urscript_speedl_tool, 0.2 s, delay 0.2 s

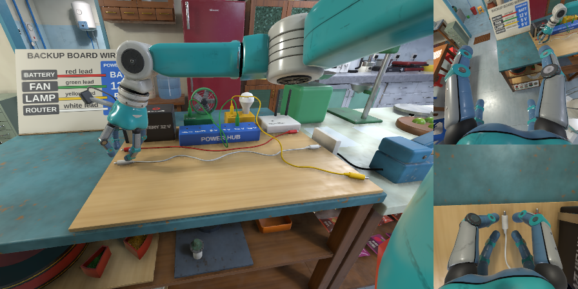R -230 221 384, -37 93 -4, 56 26 78, 34, tips 0 -24 123, 24 0 123, 0 24 123, -24 0 123. L -448 -159 -156, -15 50 85, 82 -42 39, 126, tips 0 73 123, 73 0 123, 0 -73 123, -73 0 123. Base. Head -44 28. Camera 270, 0 47 88, 100 0 0

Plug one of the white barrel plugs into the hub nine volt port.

speedl(in_tool([-0.011, 0.008, 0.036, 0.03, 0.02, -0.03]), a=5) # right
rq_move(187) # right
set_thumb([0.000, 0.000, 0.000]) # right
set_index([0.000, 0.000, 0.000]) # right
set_middle([0.000, 0.000, 0.000]) # right
set_ring([0.000, 0.000, 0.000]) # right
speedl(in_tool([0.000, 0.000, 0.000, 0.00, 0.00, 0.00]), a=5) # left
rq_move(0) # left
set_thumb([0.000, 0.000, 0.000]) # left
set_index([0.000, 0.000, 0.000]) # left
set_middle([0.000, 0.000, 0.000]) # left
set_ring([0.000, 0.000, 0.000]) # left
set_base([0.000, 0.000, 0.00])
set_head([0.00, 0.00])
